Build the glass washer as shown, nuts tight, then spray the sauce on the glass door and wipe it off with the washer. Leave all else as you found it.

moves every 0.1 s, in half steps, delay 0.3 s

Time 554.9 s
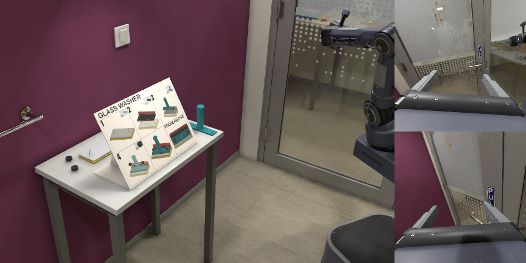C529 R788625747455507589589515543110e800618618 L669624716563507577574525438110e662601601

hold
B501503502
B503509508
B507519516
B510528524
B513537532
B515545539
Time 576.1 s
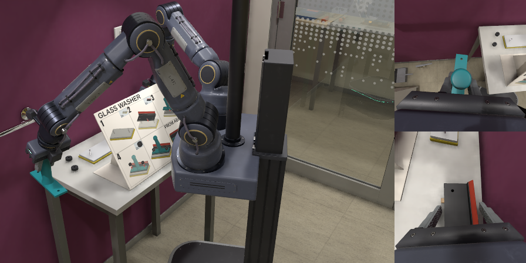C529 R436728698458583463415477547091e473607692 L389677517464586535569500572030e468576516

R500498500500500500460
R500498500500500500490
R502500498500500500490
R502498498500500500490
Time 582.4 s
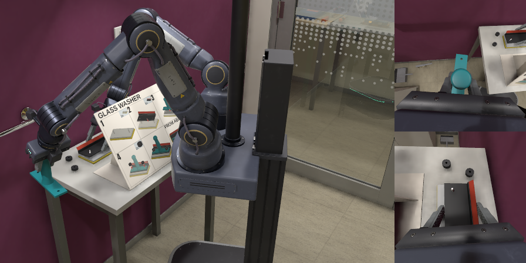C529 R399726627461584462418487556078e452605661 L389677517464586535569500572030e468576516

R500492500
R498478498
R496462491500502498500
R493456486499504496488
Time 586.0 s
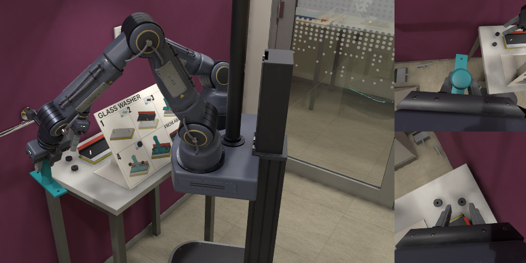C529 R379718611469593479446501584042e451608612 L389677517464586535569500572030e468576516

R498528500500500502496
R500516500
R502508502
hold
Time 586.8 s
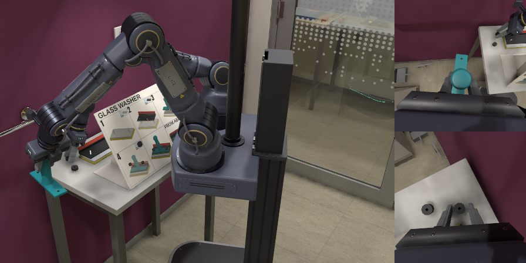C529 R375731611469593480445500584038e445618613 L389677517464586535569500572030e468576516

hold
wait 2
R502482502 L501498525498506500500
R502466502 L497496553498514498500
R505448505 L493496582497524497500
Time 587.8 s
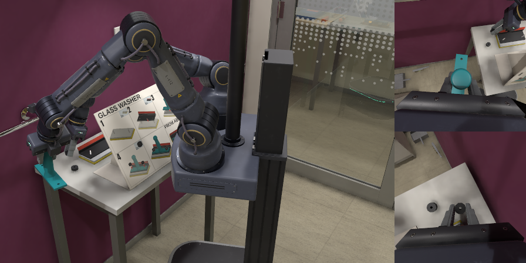C529 R376723611469593480445499583025e447614612 L387677530470588537578500563030e466576519

R577474563498482500500 L496500607497532497500
R583478571498480500500 L499504610498532498500
R581484572500480500500 L502508605498532498500
R578488574500478500500 L505512603500534498500
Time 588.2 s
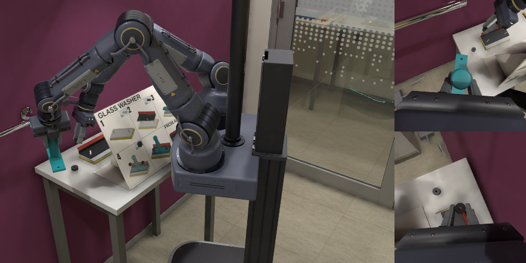C529 R386714620470593477438500578025e453602618 L385677553482589541591499542030e461577527

R580492576500478500500 L508518606502536500500
R576496577498480498500 L513522605502536500500
R571500580500480498500 L517526602502536500500
R570504584500478500500 L521532603502538500500
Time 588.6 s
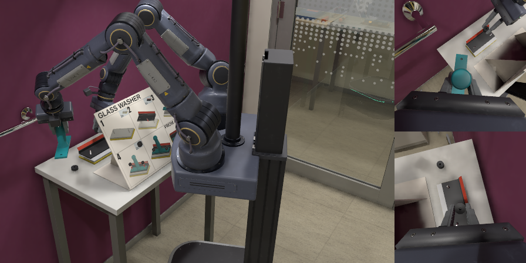C529 R403711635474593473426499568025e459591636 L386679576494590543598498518030e454581537

R569506582500480500500 L524536601504538501500
R555506567500484500500 L526538600506538499500
R541504548500488500500 L529540596506538499500
R522500523 L529542594506538501500
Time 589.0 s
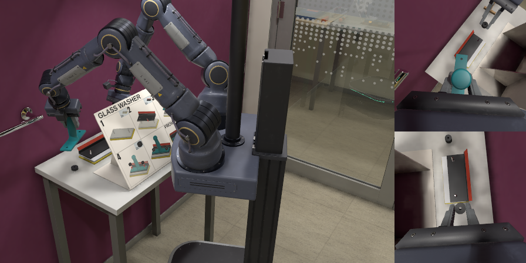C529 R418711653478592469417500556025e464588652 L389686598506590544599498490030e447588547

R509498506 L531542596506538501500
L528542590506536501500
L526542579506532501500
L517532546504518501500
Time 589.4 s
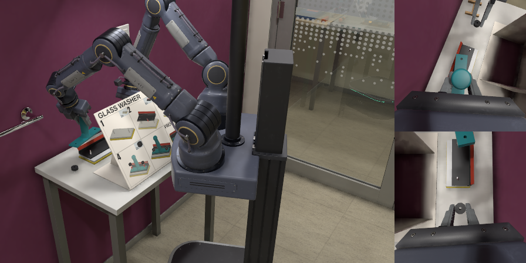C529 R425712661481592467413500550025e467588660 L395695619519588544593498463030e440598557

R502498498 L507522516
R502498498 L500510500
hold
hold
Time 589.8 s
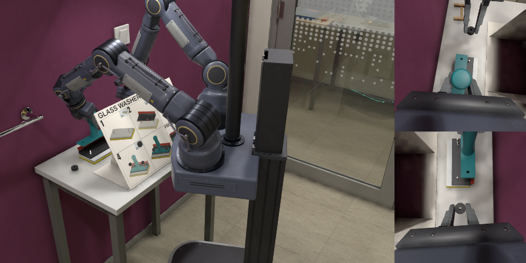C529 R425712661481592467413500550025e467588660 L399703633527587542584500446030e436609568

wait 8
R501498496
hold
hold
hold
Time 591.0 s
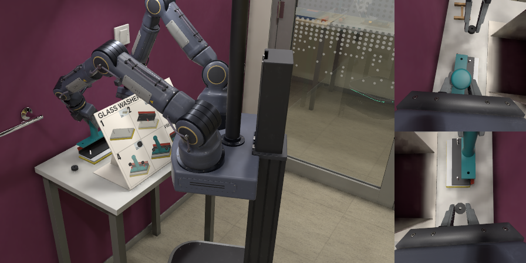C529 R425712661481593467413500550025e467588660 L399704633527587542584500446030e435610568

L509500494
L519500490500502500500
L527500487
L532502484498500502500
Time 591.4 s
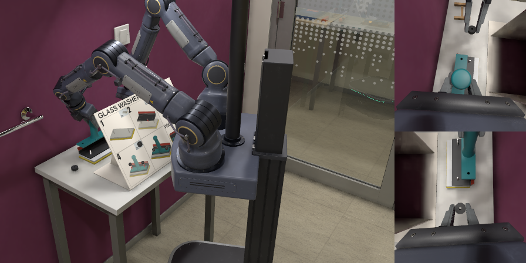C529 R425712661481593467413500550025e467588660 L399704633527587542584500446030e435610568

L530506484
L521506488
L512508492
L505510497
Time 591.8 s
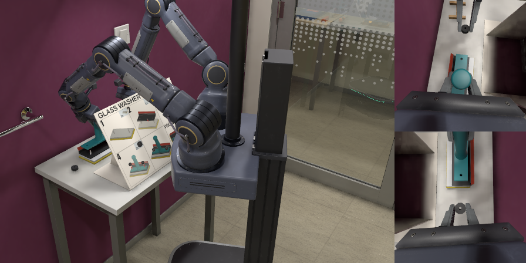C529 R425712661481592467413500550025e467588660 L405705630527587541584500446030e437607567

L502512498
L502512498
L503516497
L503520497
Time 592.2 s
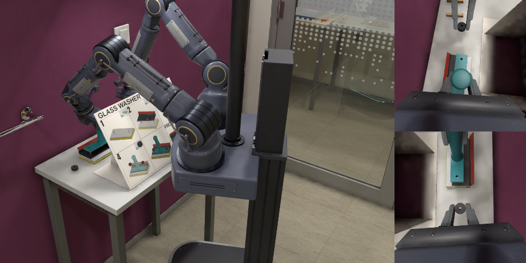C529 R425712661481593467413500550025e467588660 L407707630527587541584500446030e437606566

L500518498
L500514498
hold
L502500498
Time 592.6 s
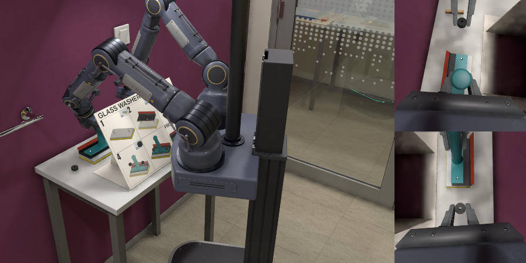C529 R425712661481593467413500550025e467588660 L407711629527587541584500446030e436608566

L502500498
hold
R501500496500498500500 L502502498
R494502489500496500500 L502506498
R488504477500494500500e482510480 L502510498
R481510463500490500500e477514473
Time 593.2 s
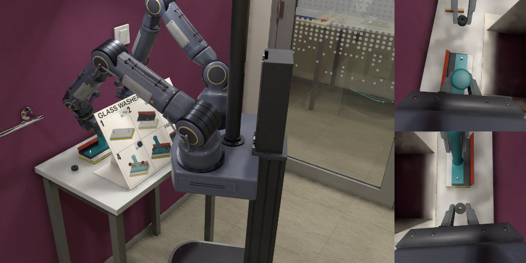C529 R425712661481593467413500550025e467588660 L407713629527587541584500446030e435609567

R475514454500486498500e473518472
R473516453500486498500e475518474
R477516456500488500500e476518477
R485516472500492502500
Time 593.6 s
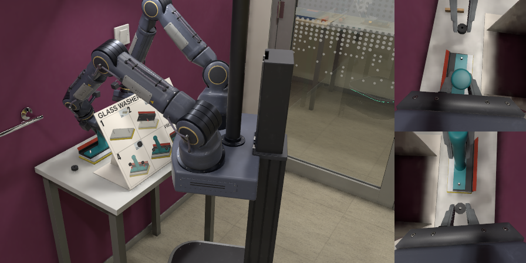C529 R422714655483593466410500545025e464590657 L407713629526587541584500446030e435609567

R494512489
R500506498
hold
hold
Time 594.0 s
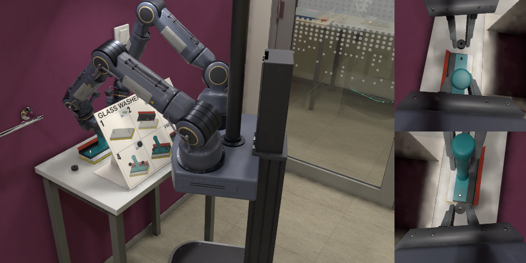C529 R418717648486593465407500538025e459594652 L407713629526587541584500446030e435609567

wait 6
R498500491
R493502484
R491502474502502498500
R488504469
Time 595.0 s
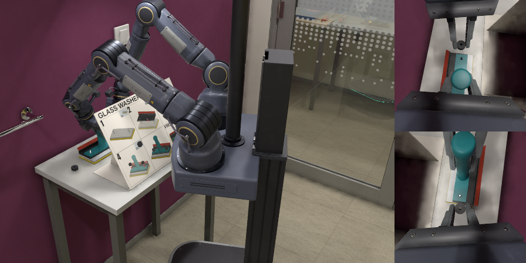C529 R418718648486593465407500538025e458594653 L406713629526587541584500446030e435609567

R490506471
R492506478
R496506489
R499506496
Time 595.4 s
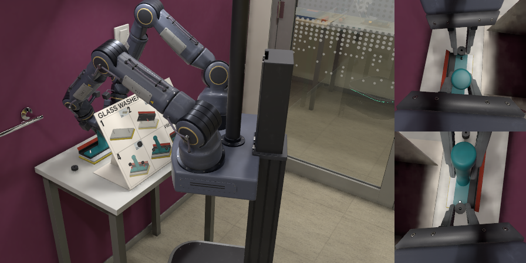C529 R415719643486593466408501539025e457595649 L406713629526587541584500446030e435609567

R502506500
R502504502
R500502500
R499500496
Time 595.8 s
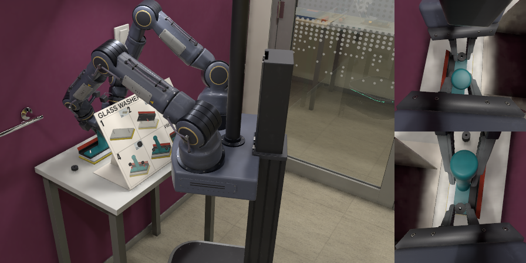C529 R414720641486593466408500538025e456596648 L406713629526587541584500446030e435609567

R501500496
R503502497 L502510498
hold
R504502501
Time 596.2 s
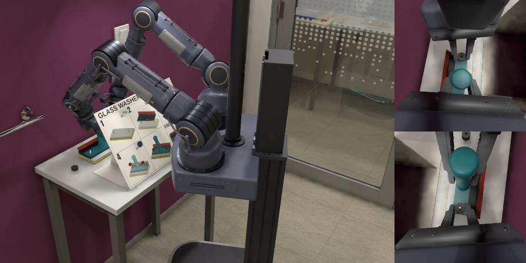C529 R414721641486593466408501539025e455597648 L406713629526587541584500446030e435609567

R502500500
R500500500
R498502498
R500504498
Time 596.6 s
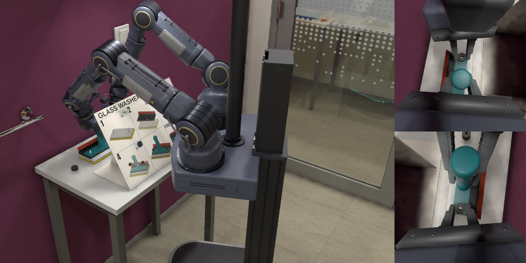C529 R415722641486593466408500539025e455597648 L406713629527587541584500446030e435609567

R500504498
R500504498
R500504498
hold
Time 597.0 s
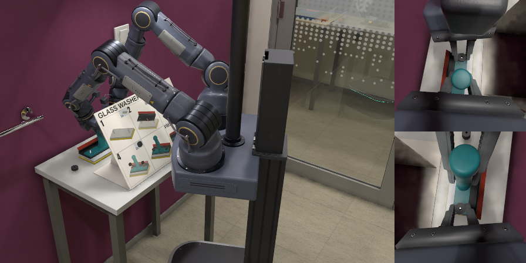C529 R414722641486593466408501539025e455597648 L406713629526587541584500446030e435609567

R500500498
hold
R500500498500502502500
R500500498500510502500
R500500500500518500500
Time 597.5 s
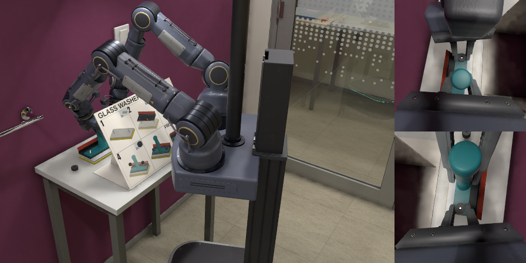C529 R414723641486593466408500538025e454598649 L406713629526587541584500446030e435609567

R500500500500524500500
R500500500500522500510
R500500500500514500505
hold
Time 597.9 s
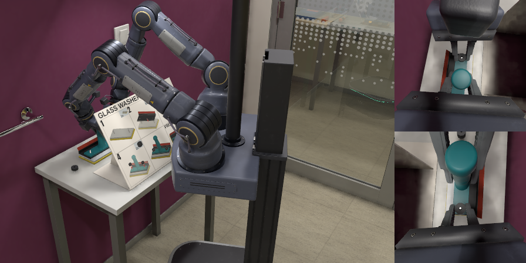C529 R414723641483593467411500546025e455597649 L406713629526587542584500446030e435609567

hold
hold
hold
R502500498498500502500
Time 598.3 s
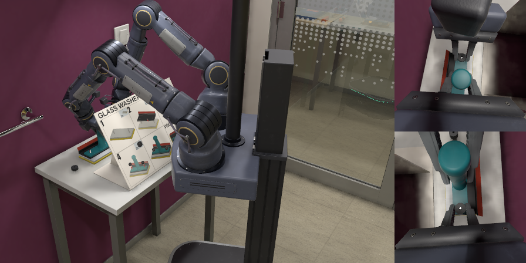C529 R414723641480593469416500554029e456597650 L406713629526587542584500446030e435610567

R502502498488500508500
R500504500481500512500
R495502505485500511500
R489498504
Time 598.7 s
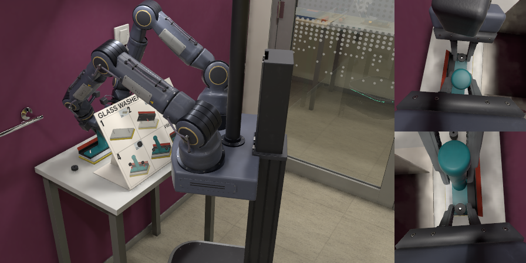C529 R414723641479592467416500554030e456597650 L406713629526587542584500446030e435609567

R480498488
R476498470
R494498468
R517498477
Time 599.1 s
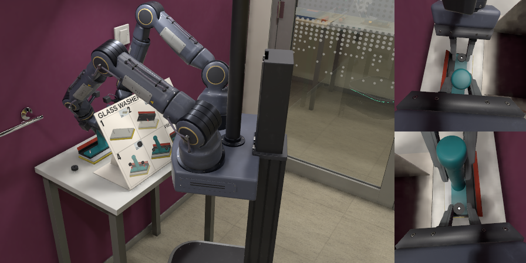C529 R413724641474588460416500554031e457600661 L406713630526587542584501446030e435609567

R530498502
R533498525
R534500542
R528500541
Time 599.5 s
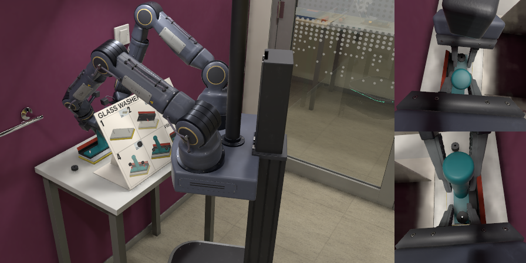C529 R413724636474588460416499554031e456599659 L406713630527587542584500446030e435609567

R507500532
R483500521
R473500494
R472500469
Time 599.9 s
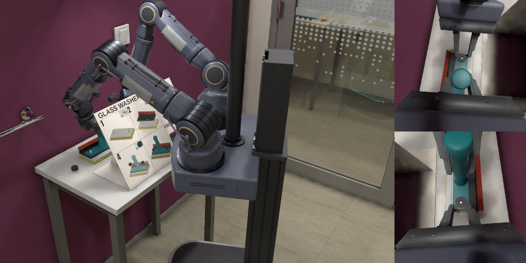C529 R418724644474588460416500554030e459599665 L407713630527587541583500445030e435610567

R471498455
R470498457
R493498466
R517498477
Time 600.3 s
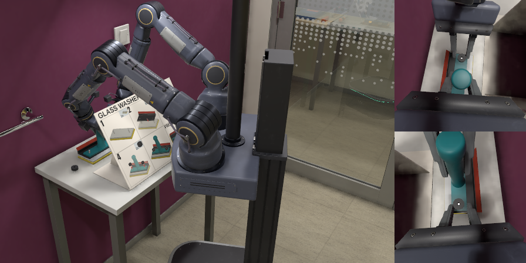C529 R413724642475588459415500553031e457600662 L406713629526587542585501447030e435610566

R530498502
R531498525
R533498540
R528498541
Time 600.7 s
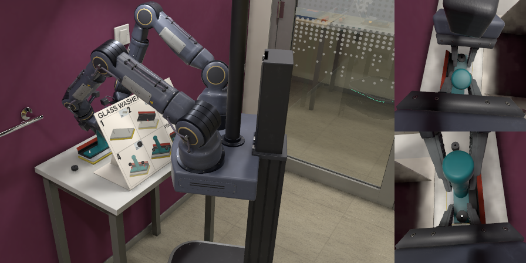C529 R413724636474588460416499554031e456599659 L406713629527587541584500445030e435610567

R507500532
R482500519
R473500494
R471498471
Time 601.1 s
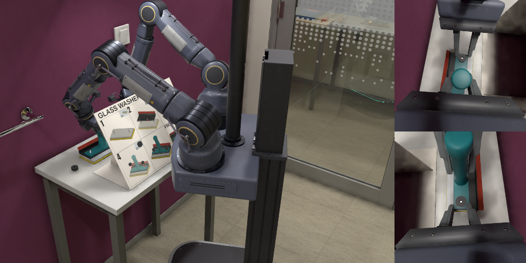C529 R418724644474588460416500554030e459598665 L407713629527587541583500445030e435610567

R469498455e479506463
R473498455
R495498466
R519498479
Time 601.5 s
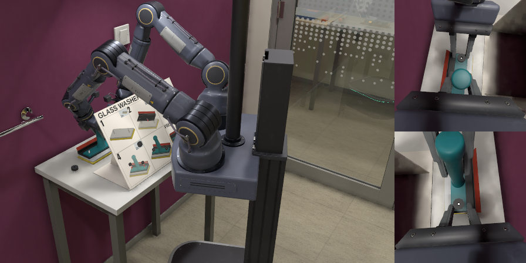C529 R413724642475588459415500553031e457600662 L406713629526587542584500446030e435610566

R530498504
R531498527
R533500540
R528500541
